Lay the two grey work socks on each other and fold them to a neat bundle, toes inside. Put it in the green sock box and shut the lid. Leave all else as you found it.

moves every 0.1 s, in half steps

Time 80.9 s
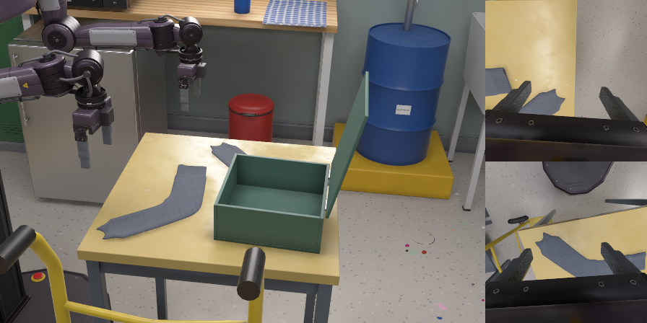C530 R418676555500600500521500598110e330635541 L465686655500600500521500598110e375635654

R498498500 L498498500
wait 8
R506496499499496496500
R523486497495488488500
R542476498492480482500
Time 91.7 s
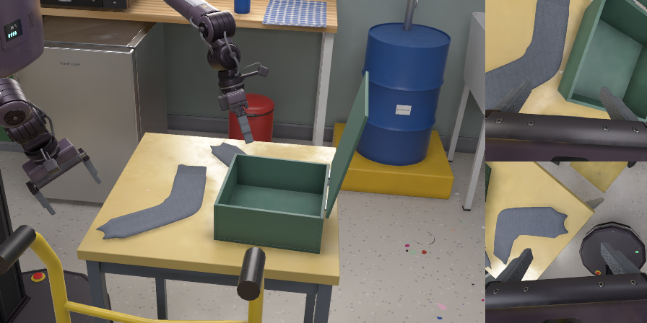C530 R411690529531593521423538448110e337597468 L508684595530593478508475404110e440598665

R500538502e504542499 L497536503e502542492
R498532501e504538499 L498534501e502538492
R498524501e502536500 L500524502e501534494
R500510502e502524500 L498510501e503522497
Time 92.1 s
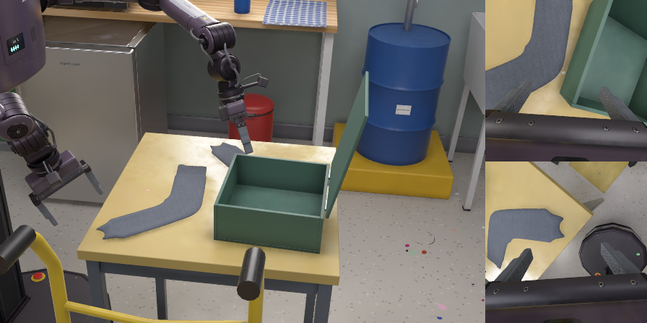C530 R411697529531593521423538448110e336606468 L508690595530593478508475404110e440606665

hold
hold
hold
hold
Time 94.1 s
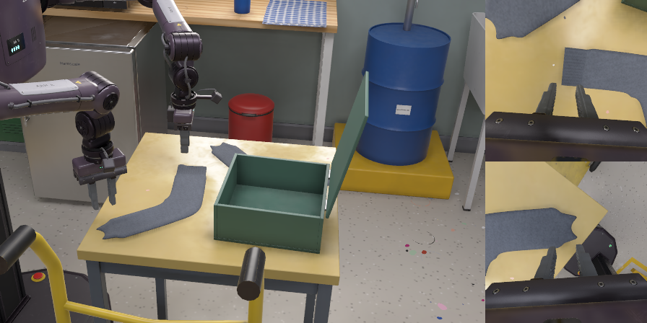C530 R424701538500600500415500447031e384610481 L465701610500600500501500400031e438606674

hold
hold
hold
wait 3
R505518495 L507516496
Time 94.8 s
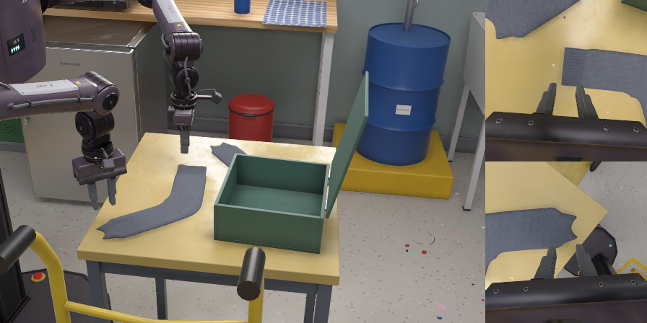C530 R424701538500600500415500447031e384611481 L465701610500600500501500400031e438606674

R513536491e514498510 L514536491500502500500
R518552486 L517552488
R520556486 L520558486
R510548492500502500500 L512548493
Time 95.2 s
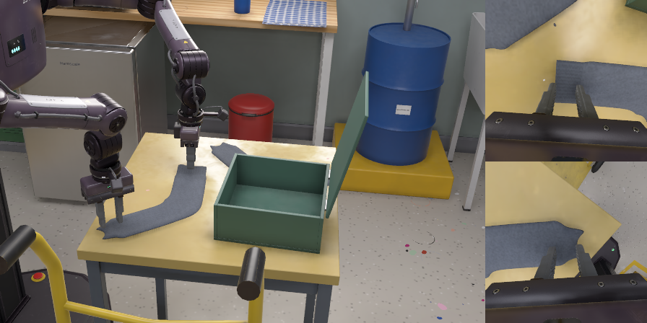C530 R428713536500600500415500447031e386613483 L469713607499600500500500400031e439612668

R503534497 L502532499
R498522500 L498520501
R498514501 L496514501
L496512501
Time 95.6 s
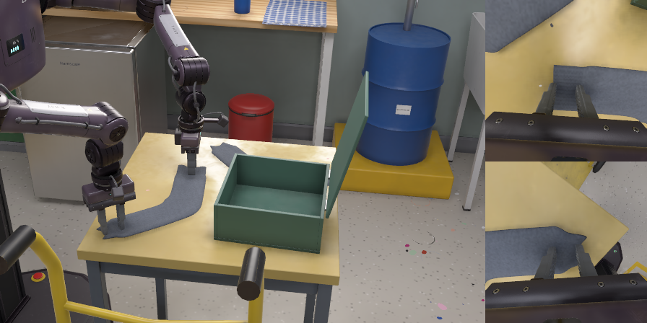C530 R428717535501600500415501447031e386615483 L469716607500600500500500400031e439615666

R496510501
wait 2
L498508501
R496506501 L498506501
L498504501
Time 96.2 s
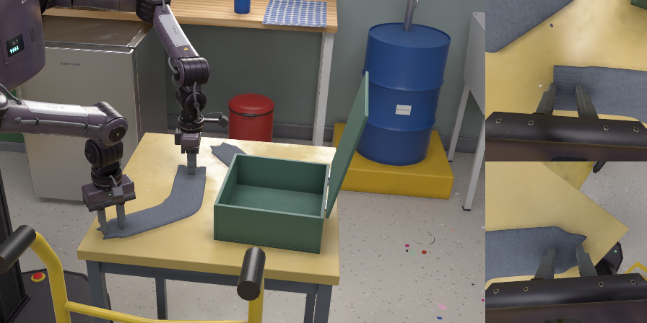C530 R428717535501600500415501447031e386615483 L470716607500600500500500400031e439615665

R496504501 L498502501
hold
hold
R498504501500500502490 L496502501498500500490
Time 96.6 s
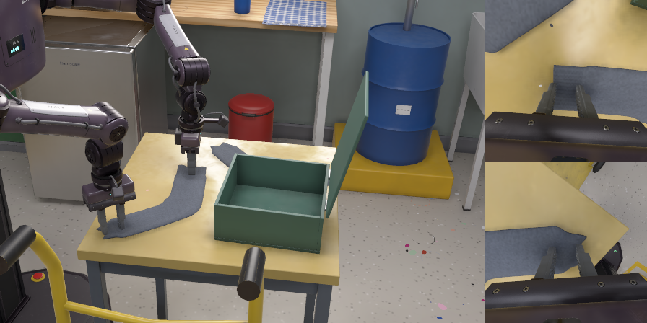C530 R428716535500600500415500447031e386615483 L470716607500600500500500400031e439615666

R500504502500500502490 L496502499500500500490
R499504504500500502490 L499502498500500500490
R498504501500500502490
R498504501500498500490 L496502499500500500490
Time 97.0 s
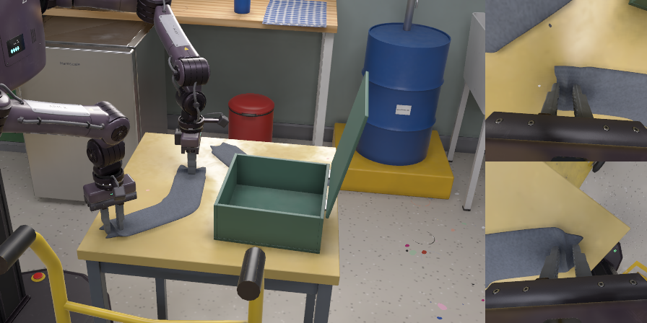C530 R429716536500600500415500447021e387615484 L470716607500600500500500400021e439615666

R500504502500498500490 L496502499500500500490
R498504501500500502492 L497502497500500500490
R498504501500500502494
R500504502500500500494 L499502498500500500493
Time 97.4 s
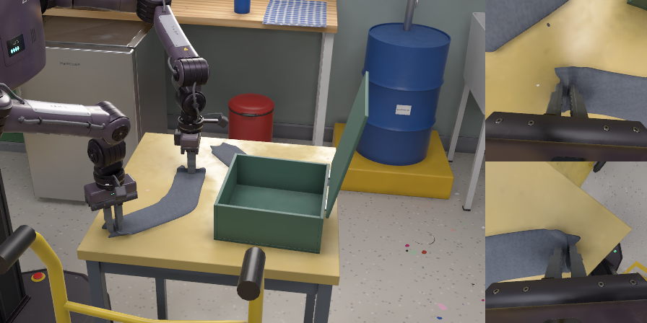C530 R429716536500600500415500447011e387615484 L469716606500600500500500400006e439615665

R500504502500500500495 L498502500500500500495
L498502500
R496504501498500501495
hold
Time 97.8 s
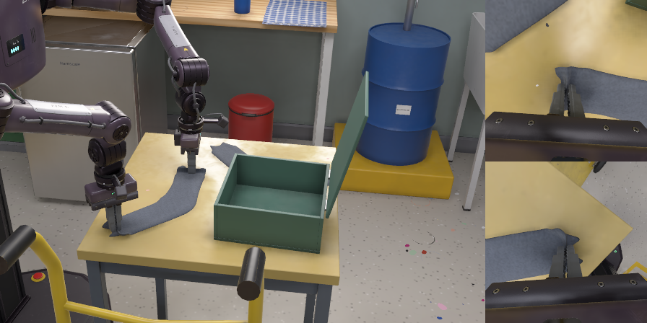C530 R429716536500600500415500447003e388615484 L470716606500600500500500400005e439615665

L498502501500500500490
hold
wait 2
R498498501 L496496501
R497488503 L496486499
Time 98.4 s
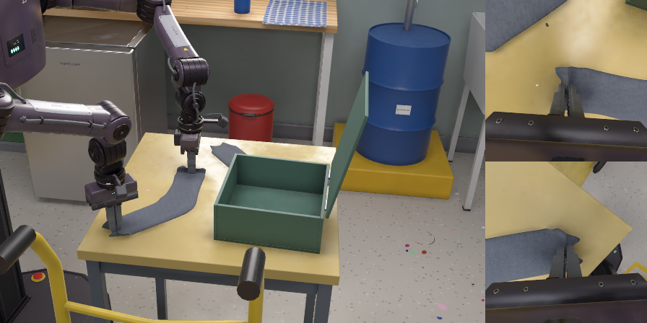C530 R429716536500600500415500447002e388615485 L469716606500600500499500400004e439615665

R494472507502500500500 L492470500
R493454511 L487454501
R487438513 L480440505500498502500
R479428518e503462497 L475428510
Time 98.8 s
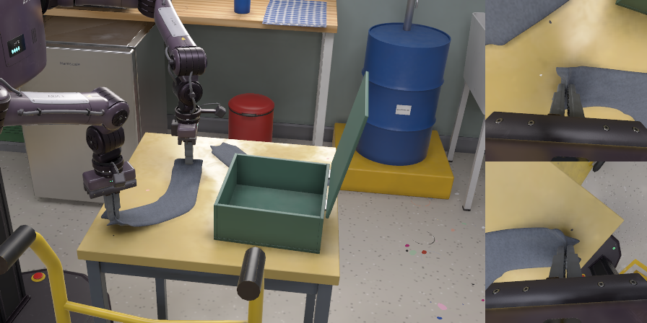C530 R428707538500600501415500447002e387612483 L467707606500600500500500400004e439610668

R473430526e512444503 L466430523e493450535
R465436535e517438508 L459436533500498500500e493436539
R456448545500496502500e523442516 L449448547500496500500e482434547
R452460554e529444524 L441460558500496500500e475446554
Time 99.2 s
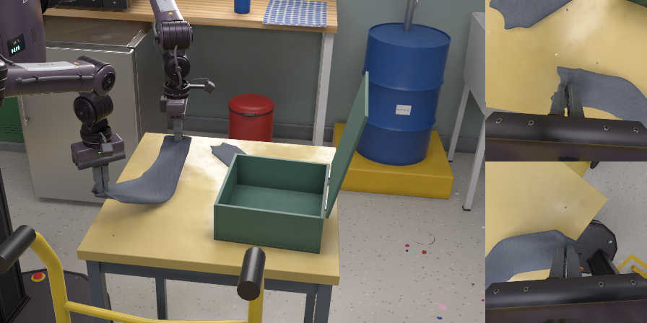C530 R421693545500600500416500446002e389599484 L459693613501600500502500400004e436597678

R449470560500496500500e533456535 L435472565500496502500e468472564
R448474562500494500500e533470535 L435476567500494502500e463488569
R451480556500494500500e533470541 L440480562
R458482547500496500500e530470538 L450482552502496500500
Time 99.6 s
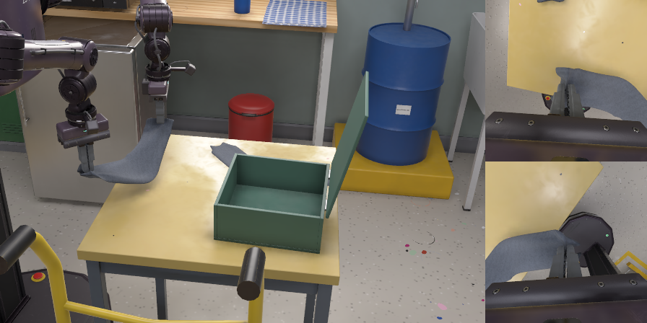C530 R410688558500600500418500443002e396590492 L445687627500600499505499400004e428593694

R470488532 L462488536
R481492520501498502500 L476492521500498500500
R490496508 L487496509
hold
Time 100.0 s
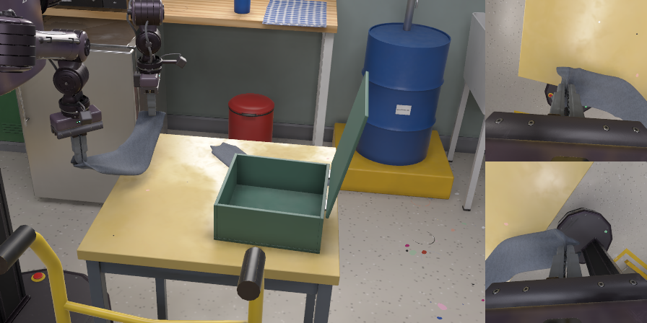C530 R406686564499600500419500442002e399588496 L440686633500600499507499400004e423593700

hold
hold
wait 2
R497500497
hold
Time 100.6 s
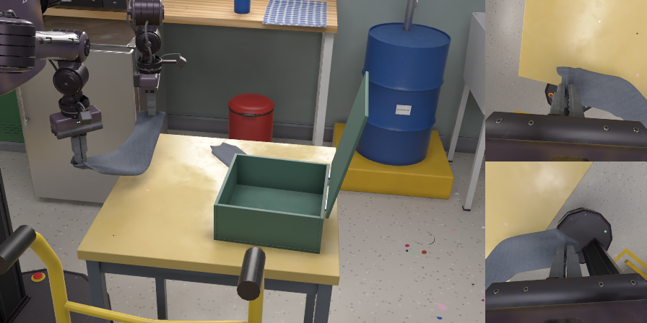C530 R406686563499600500419500442002e399588496 L439686633500600500507500400004e423593700

hold
hold
hold
hold
B499504496
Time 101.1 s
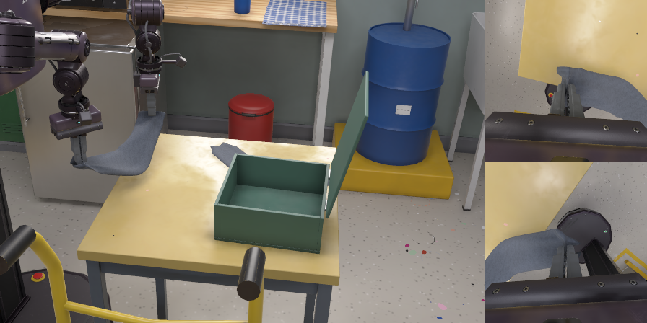C530 R405686563499600500419500442002e399588496 L439686633500600500507500400004e423593700

B498511491
B497518486
B495524481
B494530475
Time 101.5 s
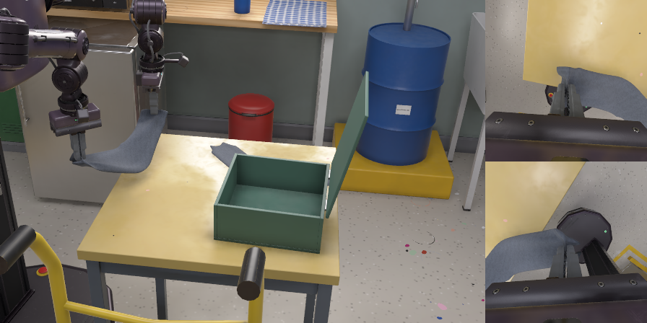C530 R404686568499600501416500446002e395588500 L441686636500600500502500400004e427593704

B493535470
B493540467
B492546463
B492550458
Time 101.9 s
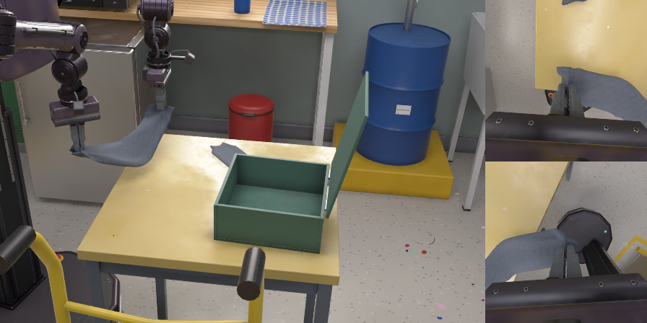C530 R401686579499600501411500454002e385588513 L445685642500600500493500400004e438593712

B491554455
B490558453
B490560450
B490562448
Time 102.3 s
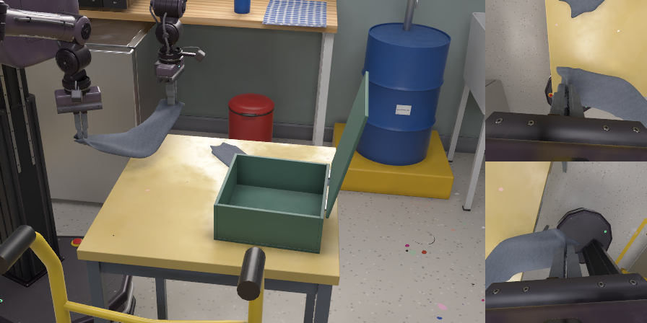C530 R399686598499600501405500469002e374588532 L452685653500600500476500403004e455593721

B490564448
B490565447
B490564447
B490563448
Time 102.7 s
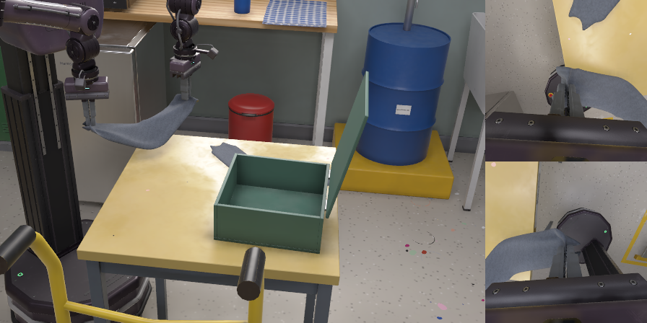C530 R400686616499600501401500485002e365588556 L462686662500600500461500408004e476593729

B490562449
B490561449
B490558452
B491555455
